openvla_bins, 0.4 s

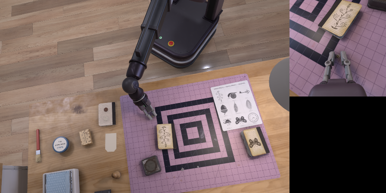R 36 90 1073, 50 71 50, -78 62 -10, 15. Camera 1061, -12 -31 -94

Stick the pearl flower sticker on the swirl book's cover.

128 128 128 128 127 128 32
